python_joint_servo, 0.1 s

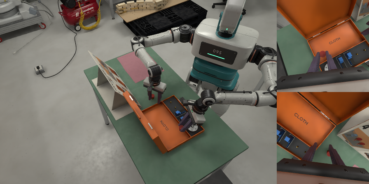R joints 82 51 -79 106 -93 96 53, 450 -237 66, 0 0 -100, 3 -100 0, 52. L joints 96 21 -95 85 89 -66 17, 561 0 97, 25 -27 -93, -74 -67 -1, 25. Torso joints 292. Base. Camera 1128 135 1087, -51 -37 -77, -53 84 -5
right.servo_j([1.438, 0.884, -1.375, 1.845, -1.625, 1.681, 0.924])
right.gripper.move(0.052)
left.servo_j([1.683, 0.358, -1.666, 1.482, 1.562, -1.160, 0.302])
left.gripper.move(0.025)
torso.move(0.292)
base.move(0.000, 0.000, 0.000)

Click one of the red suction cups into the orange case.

right.servo_j([1.435, 0.884, -1.376, 1.846, -1.628, 1.677, 0.924])
left.servo_j([1.674, 0.351, -1.637, 1.572, 1.627, -1.153, 0.155])
left.gripper.move(0.000)
torso.move(0.294)
